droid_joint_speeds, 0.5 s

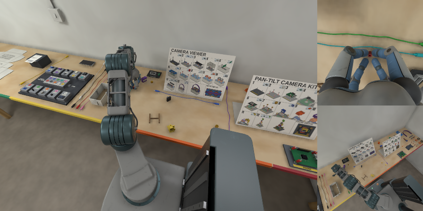R joints 47 23 54 63 1 63 57, 343 -597 28, 0 0 -100, -61 -79 0, 21, tips 0 -20 158, 20 0 157, 0 20 158, -19 0 157. Torso joints 553. Base. Head -74 50. Camera -39 89 720, 17 -61 -77, -96 -27 0

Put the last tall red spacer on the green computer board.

[0.00, 0.00, 0.02, 0.00, 0.00, -0.02, 0.00, 0.91, 0.000, 0.010, -0.001, -0.010, 0.000, -0.001, 0.000, -0.011, 0.000, 0.011, 0.000, 0.000, 0.000, 0.000, 0.000, 0.000, 0.00, 0.00]
